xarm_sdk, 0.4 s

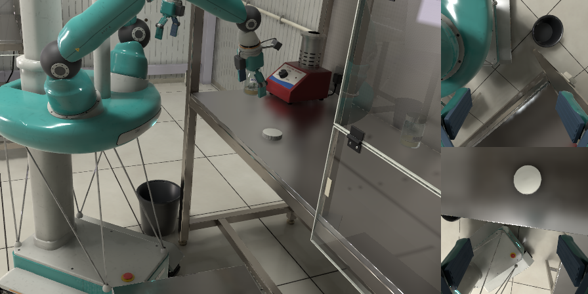R 521 113 933, 6 32 -95, 80 -58 -15, 96. L 110 339 980, -12 -7 -99, 6 100 -8, 96. Camera 912 -1286 1414, -29 86 -43, 93 36 9
right.set_servo_cartesian([520.6, 113.5, 932.6, -171.0, -16.8, 51.2])
right.set_gripper_position(850)
left.set_servo_cartesian([109.9, 339.3, 980.1, -175.5, -6.9, 176.0])
left.set_gripper_position(850)

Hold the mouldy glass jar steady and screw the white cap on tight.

right.set_servo_cartesian([559.4, 141.3, 864.0, -175.7, -21.3, 69.2])
left.set_servo_cartesian([151.6, 309.8, 967.9, -175.4, -14.1, 161.4])
